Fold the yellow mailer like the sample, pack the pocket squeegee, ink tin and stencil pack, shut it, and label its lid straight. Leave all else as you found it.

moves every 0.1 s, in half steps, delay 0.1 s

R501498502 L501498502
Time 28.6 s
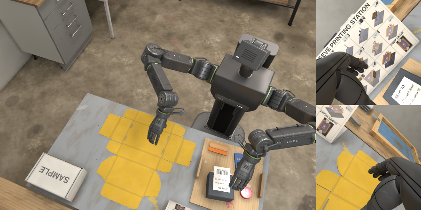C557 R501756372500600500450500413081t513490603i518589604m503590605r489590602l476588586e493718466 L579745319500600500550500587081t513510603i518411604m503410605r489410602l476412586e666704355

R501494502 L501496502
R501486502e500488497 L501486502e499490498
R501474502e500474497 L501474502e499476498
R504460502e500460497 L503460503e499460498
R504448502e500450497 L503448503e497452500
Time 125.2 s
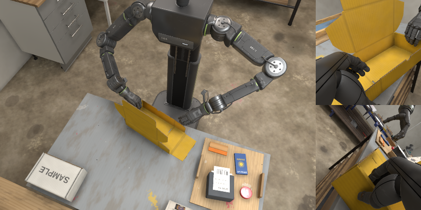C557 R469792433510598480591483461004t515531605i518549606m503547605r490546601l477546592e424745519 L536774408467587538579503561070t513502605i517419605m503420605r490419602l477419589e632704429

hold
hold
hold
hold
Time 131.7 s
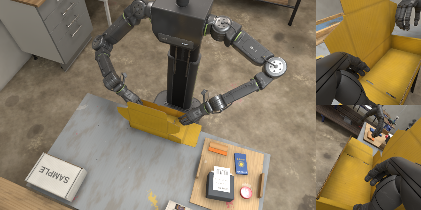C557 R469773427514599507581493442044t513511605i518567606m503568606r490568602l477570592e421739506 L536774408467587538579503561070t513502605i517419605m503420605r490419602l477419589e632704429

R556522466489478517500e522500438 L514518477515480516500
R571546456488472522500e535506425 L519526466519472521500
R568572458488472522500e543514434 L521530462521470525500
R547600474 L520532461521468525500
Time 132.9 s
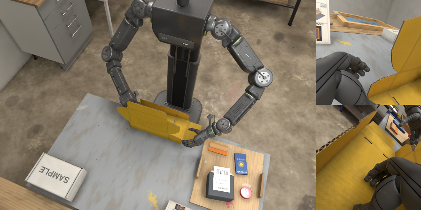C557 R483802419500600500591500458043t513511605i518566605m503567605r490568602l477570592e434747494 L535786378427555540549502587070t513502605i517419605m503420605r490419602l477419589e618733432

R497516502 L422530429509494506500
Ri499502500m500502500 L409532466e400540479
Rt500501500 L405532497
Ri499503500 L427522509
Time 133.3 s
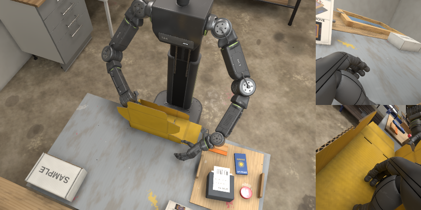C557 R483802419500600500591500458044t513511604i518566605m503567605r490568602l477570592e434747494 L523791367423550540546499589070t513502605i517419605m503420605r490419602l477419589e601741427

R498516504m500502501
hold
hold
Rm500502501
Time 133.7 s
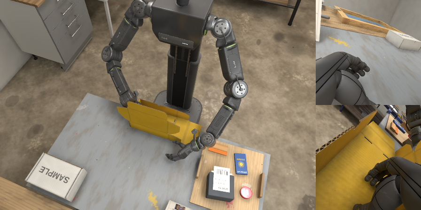C557 R482802419500600500591500458044t513511604i518567605m503567605r490568602l477570592e434747494 L516793368423550540546499589070t513502605i517419605m503420605r490419602l477419589e598742427

hold
Ri499503501
Rt499501500
L499500498
hold
Rm500503501
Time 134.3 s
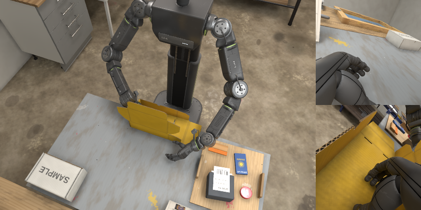C557 R482802419500600500591500458044t513511604i518567605m503567605r490568602l477570592e434747494 L516793368423550540546499589070t513502605i517419605m503420605r490419602l477419589e598742427

hold
hold
L513500516t500496500i500505500m500505500r500505500l500504502
Ri498504500 L526498533
Ri498504501 L531498547t500496500i500505500r500505500l500504502
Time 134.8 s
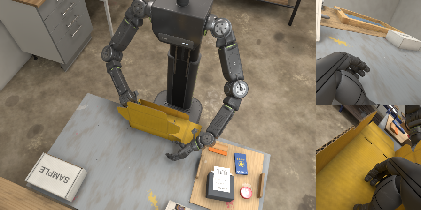C557 R482802419500600500591500458044t513511604i518567605m503567605r490568602l477570592e434747494 L517793369423550540546499589066t513500605i517422605m503422605r490421602l477421590e598742427

L524498556t500496500i500505500m500505500r500505500l500504501
Rt500500501m501503502 L511500557t500496500i500505500m500505500r500505500l500505501
L499500558t500497500i500505500m500505500r500505500l500505500
Ri499505500 L488500555t500497500i500505500m500505500r500505500l500502499
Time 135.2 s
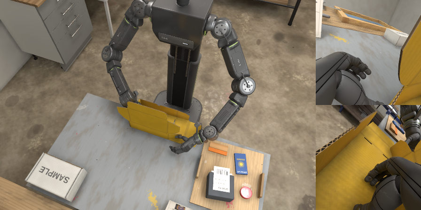C557 R483802419500600500591500458044t512511605i517567606m504568606r490568602l477570592e434747494 L521793380423551539545500589051t513492605i517429605m503429605r490428602l477430593e610742433

L481500551t500497500i500505500m500505500r500505500
Rm500503501 L472500542t500497500i500505500m500505500r500505500
L468500535t500497500i500505500m500505500r500505500l499502499e501498497
Rt500500499 L464498526t500497500i500505500m500505500r500505500l500505500
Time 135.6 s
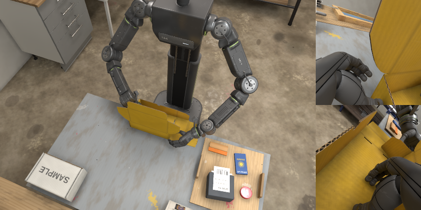C557 R483802419500600500591500458044t513511605i517568606m504568605r490568602l477570592e434747494 L517793387423550540546499589040t512487605i517435605m503435606r490434602l477430591e612742435

Ri500504500 L464500519t501496500i500505500m500506500r500505500l500506500
Ri500503500 L475500514t501496500i500505500m500506500r500505500l500506500
L489502512t501496500i500505500m500506500r500505500l500505500
Ri501503500m499503501 L498502508t501501500i500505500m500506500r500505500l500505500
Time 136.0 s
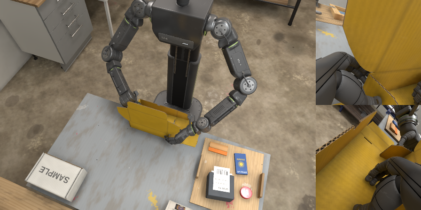C557 R482802419500600499591499458045t513511604i517568605m504568605r490568602l477570592e434747494 L512793390423550540546499589030t512483605i517440605m503441606r490440602l477437592e611742433

Rt499501500 L502504506i500505500m500506500r500505500l500505500
L497504502t501496499i500503499m500502499r500506500l500507500
L492504503t501487497i500505498m500503498
Ri501502500 L488504500t502480495i500508497m500504497r500502499
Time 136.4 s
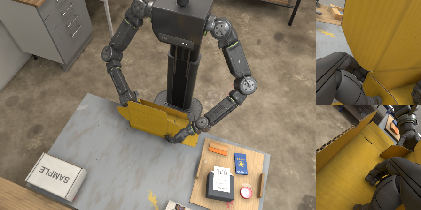C557 R483802419500600499591500458045t513511604i517568605m504568605r490568602l477570592e434747494 L512793390423550540546500589025t512481604i517443605m503444605r490445603l477445592e611742434

L486504500t502482495i500509497m500505498r500503499
Rt499501501 L486502500t502488497i500510497m500506498r500504499l500502500
Ri501502501m498503502 L486502500t501494499i500510498m500507499r500502500l500502500
L486500500t500495499r500501500l500503500
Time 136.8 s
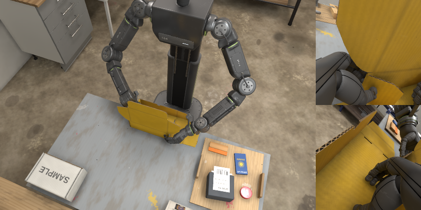C557 R483802419499600500591500458045t513510605i517568605m504568605r490568602l477570592e434747494 L510794390423550539546500589006t513468601i518449603m503449603r490448602l477447592e609743433

L486500500t500495499i499508498m501505499r500501500l500503500
Rt499502500 L488500500t500494498i499508498m501504499l500503500
Ri501502500 Lm500504499l500503500
L494502502t501493498r500501500
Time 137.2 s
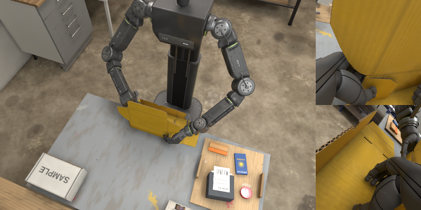C557 R483802418500600499591500458045t513510605i518568605m503568605r490568602l477570592e434747494 L509794389423550540546500589002t512467602i517453603m504453603r490449602l477451592e608743433

Lt501492498l500502500
Lr500501500
Rm500503501 Lt501491497i500506498m500503499l500501500
Rt499503499 Li500507498m501504499r500501500l500501500
hold
Lt501490497r500501500l500501500
R496516505t498503500
Ri500501501m500502502 L493502504
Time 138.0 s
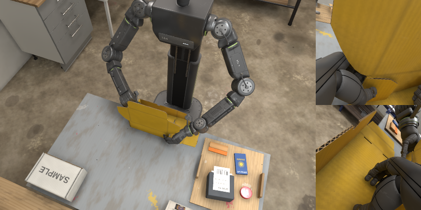C557 R483802418500600499591500458045t513511604i518568605m503568605r490568602l477570592e434747494 L509794389423550540546500589001t512468602i517454604m504454604r490451602l476454592e608743432

Le493520519
Le489536534
Le483548544
Ri500501500 L493502504500500500500e478552550
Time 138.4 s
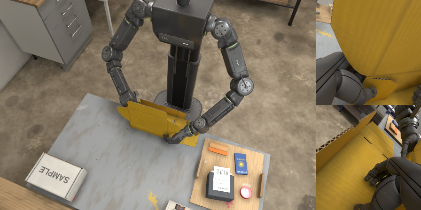C557 R483802418500600499591499458043t512512604i518568606m503568605r490568602l477570592e434747494 L509793389423550540546500589001t512468603i517454604m504454604r490451601l476454592e607747437

Rt500501500 Lt501489496i500508498m500504499r500501500l501501500e469556556
Le459558562
Rm501503501 L493502504e449558564
Le438556567
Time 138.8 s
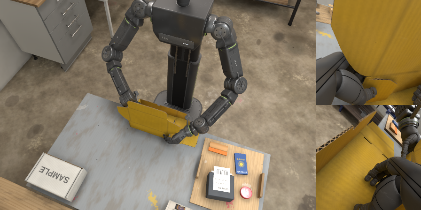C557 R483802418500600499591500458043t512512604i518568605m503567605r490568602l477570592e434747494 L509793389423550540546500589001t511468603i517454605m504454604r490452601l477455592e601756446

Lt502487495i500509496m500505498r500501500l500501500e442544554
hold
hold
Rt500500501i499500500
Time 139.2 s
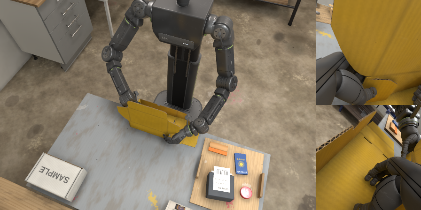C557 R482802418500600499591500458043t512512604i518568605m503568605r490568602l477570592e434747494 L509793389423550540546500589001t512468603i518454604m504454604r490453601l477456592e595761453

hold
hold
Rt500499500 L498504504t501494498i499505498m500502499
L501504504t499500500i500501500m500501500
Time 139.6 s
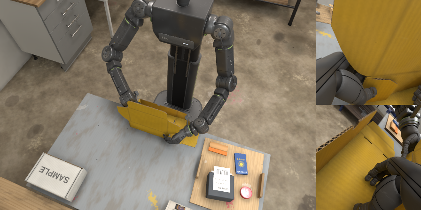C557 R483802418499600500591501458043t512512605i518568605m503568605r490568602l477570592e434747494 L509793389423550539546500589001t512468603i518454604m504454604r490453601l477456592e594761453

L505504504t500501500i500499500m500499500r500499500l500499500
Rt501499500 L508504505t500502500i500499500m500498500r500498500l500498500
Rt501498500i499499501 L509504503t500502500i500498500m500498500r500497500l500497500
L513502501t500502500i500498500m500498500r500497500l500496500
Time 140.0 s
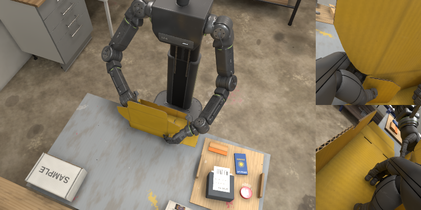C557 R482802418500600499591500458044t512513604i518569605m503568605r490568602l477570592e434747494 L510794389423550540546500589007t512470603i518451605m504451605r490451602l477455592e595761453

Rt501497500m500501501 L519500500t500509500i500491499m500490499r500493500l500489500
Ri499498500m500501501 L528498496t500518501i500484499m500483499r500487500l500485501
Rt501497500 L534498494t501524500i499478499m500480499r500483501l499481501
L539496491499502498500t501521500i499481500m500482500r500480501l499481500
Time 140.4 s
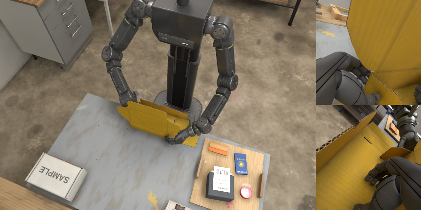C557 R483802418500600499591499458044t512511604i517568606m503568605r490568602l477570592e434747494 L514794389423550540546500589040t512487604i518434605m504434605r490438602l477439593e598761454

L558488486496504493500t500516500i499485500m500485500r500483501l500482497
L581480481492506484500t500508501i500492501m500490501r500487499l501489497
L598470479487510477500r500493499l501493497
L604466484483512470500
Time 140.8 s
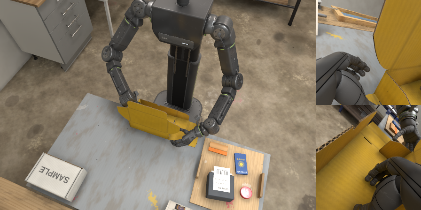C557 R483802418500600499591499458044t512511604i517568605m503568605r490568602l477570592e434747494 L525792386427556540548500588070t513502605i518419605m504420605r490421602l477422590e603759453

L586466511481512467500l500499500
Rt502498501 L563468538479512464500
Rt502498501i500499500 L542470564476512463500
L533472576476510463500l500499500
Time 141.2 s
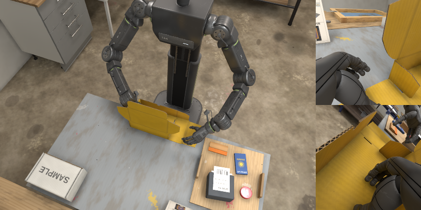C557 R483802418500600499591500458044t512511605i517568605m503568605r490568602l477570592e434747494 L540786390445575536554500584071t513502605i518419606m504419605r489419602l477420590e620750454

L529474588476506463500
L531478602477502465500e568464561
L530486619481490474500e558474593
L529494632486478485500e545488631
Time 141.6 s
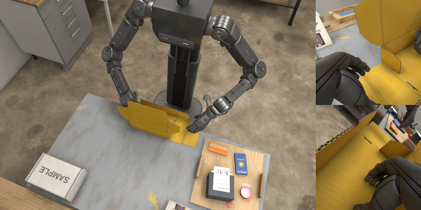C557 R483802418500600500591500458044t512511605i518568605m504568605r490568602l477570592e435747494 L546783403461588526556500583071t513502605i518419606m504419605r489419602l477420590e630745460

L524502639491468497500e524498668
L519510636496464505500e500502686
L501526607504468517500
L482542574512474526500
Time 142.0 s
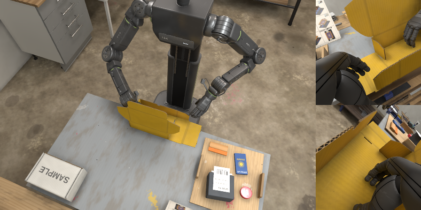C557 R483802418499600499591500458044t512511605i517568605m503568605r490568602l477570592e435747494 L550784428457589513538505592071t513502605i518419606m504419605r490419602l477420590e634744493

Rt502497500 L463554546516480532500
L459554529519482533500
L469540518515488526500
Ri500498500
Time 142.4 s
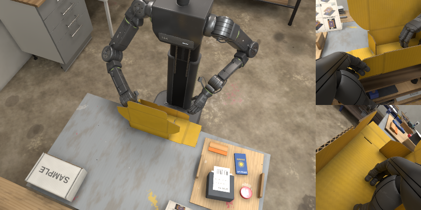C557 R483802418500600499591500458044t512511605i517568605m503568605r490568602l477570592e435747494 L544792434441580515528502596071t513502605i518419606m504419605r490419602l477420590e629746501

hold
Rm500501501
hold
Rt503497500
hold
Ri501498500
L496500501
hold
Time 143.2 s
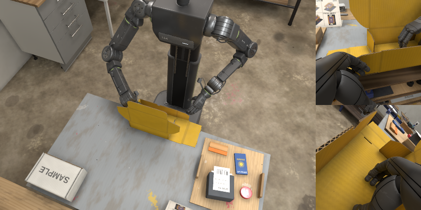C557 R483802418500600499591500458045t513510604i518568605m503568605r490568602l477570592e435747494 L543793435438577516526501596071t513502605i518419606m504419605r490419602l477420590e628747502

hold
Rt501499500
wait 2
Rt501500500 L499500479t500497500i500504500m500505500r500505500l500505502
L497500459
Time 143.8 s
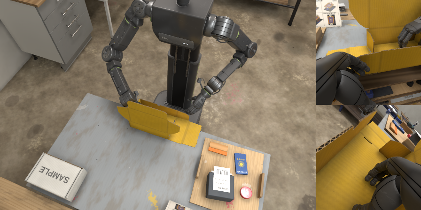C557 R483802418500600499591500458045t513510604i518568605m504568605r490568602l477570592e435747494 L543793435438577516527501596071t513502605i518420606m504419605r490419602l477420590e628747502

L488500446m500505500r500505500l500505502
Rt500500501 L478500445t500498500i500503500m500505500r500505500l500505501
L467498450t500498500i500503500m500505500r500505500l500505500
Ri500498501 L460496457i500503500m500505500r500505500
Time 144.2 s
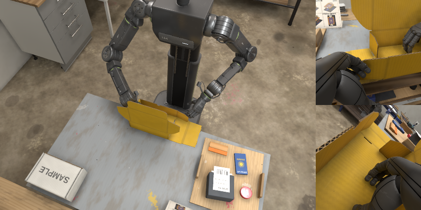C557 R483802418500600499591500458045t513510604i518568605m504568605r490568602l477570592e435747494 L541793426438577516527501596061t513499605i518424606m504427605r490426602l477427592e625752494

L455496467502500499500t500498500i500503500m500505500r500505500l500503499
Rt500501500 L451498477i500503500m500505500r500505500l500505500
L451498487t500498500i500504500m500505500r500505500l500505500
Ri500498500 L452500496i501504500m500505500r500505500l500506500
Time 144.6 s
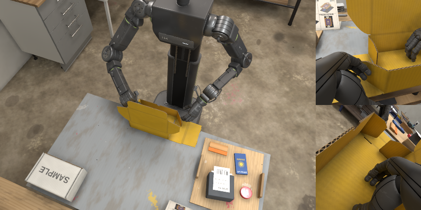C557 R483802418500600499591500458045t513510605i518567606m503568605r490568602l477570592e434747494 L533793421438577517527500596053t513497605i517430606m504432605r490432602l477433592e618757489

Rt499501499 L456500505t500498500i501504500m500505500r500505500l500505500
L459500510i501505500m500505500r500505500l500505500
L470498505t500498500i500505500m499505500r500505500l500505500
L480498499i500506500m499505500r500505500l500505500
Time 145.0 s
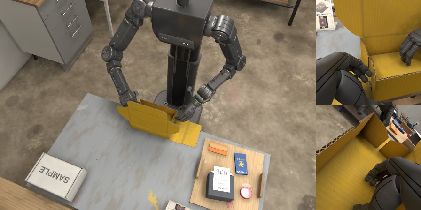C557 R483802418500600499591499458045t513511604i518568605m503568605r490568602l477570592e434747494 L526793421438577517526500596046t513495605i518435606m504439605r490438602l477439592e612761490

Ri500498500 L488498496t500497500i500506500m500505500r500505500l500505500
L489500498i501500500m500506500r500505500l500505500
L488498500t500497500i500498500m500506500r500505500l500505500
Rt499501501 L489498505t500496500m500506500r500505500l500505500
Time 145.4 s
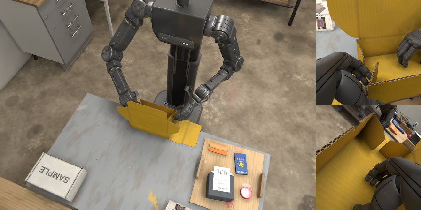C557 R483802418500600499591499458045t513511604i518568605m503568605r490568602l477570592e434747494 L524793421438577517526500596037t513492605i518439606m503445606r490445602l477446592e610762489

L489498509t500495500m500506500r500505500l500505500
L490500511t500493500m500503500r500505500l500505500
Rt499501500 L490500511t500492499m500501499r500505500l500505500
L492500513t500492500m500500499r500505500l500505500
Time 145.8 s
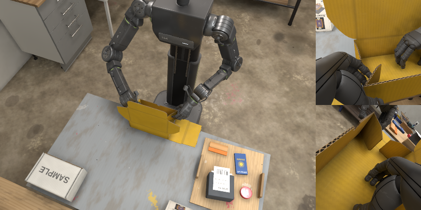C557 R483802418500600499591500458044t513511605i518568605m503568605r490568602l477570592e434747494 L523792422438577517526500596030t513486605i517437606m503449606r490451602l476452592e609762490

L492500513t500492499r500505500
L493500512t500494500r500505500
Rm500500501 Lt499493500r500501500
L497502507
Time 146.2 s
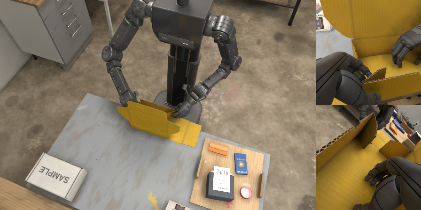C557 R483802418500600499591500458044t513511604i518568605m503568605r490568602l477570592e434747494 L522792424438577517526500596022t513477604i517437606m503448606r489454603l476456592e608762492

Lt500494500
Ri500498500 Lt500494500
Lt500494500
Rt499502500 Lt500494500
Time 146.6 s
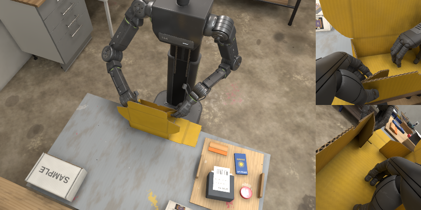C557 R483802418500600499591500458044t513511604i518568605m503568605r490568602l477570592e434747494 L522792424438577517527500596016t513471605i517437606m503448606r489453603l476456592e608762492

Lt501495498i500504499m501503499r500497499l500492500
Lt501489495i500508498m501505498
Lt502482492i500511498m500507497
hold
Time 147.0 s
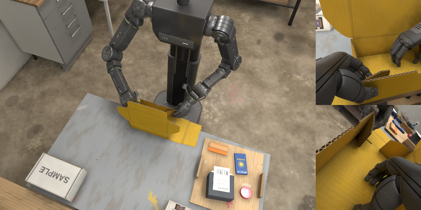C557 R483802418500600499591500458044t513511604i518568605m503568605r490568602l477570592e435747494 L522793425438577517527500596009t513467604i517443604m504449605r489450602l476449592e608762492

Li500505499m500506498r501502499
Lt501491497i500501500m501504499
L503500493t500499499i500498500m500501499r500501500
L503500491t500501500i500497500m500499500r499499500
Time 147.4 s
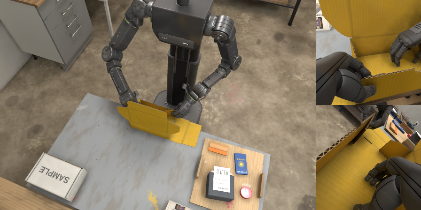C557 R483802419500600499591500458044t512511604i517568605m503568605r490568602l477570592e435747494 L522793425438577517527500596004t512465603i517448604m503450605r490450602l476448592e608762492

L506500487t500502500i500496500m500498500r499498500l500498500
L507502488t500501500i500496501m500498500r500497500l500497500
Rt500501501i500497500m500499501 L507502488t500501499i500497500m500498499r500496500l500497500
L508502487t499508500i500492501m500493500r500491500l500491500
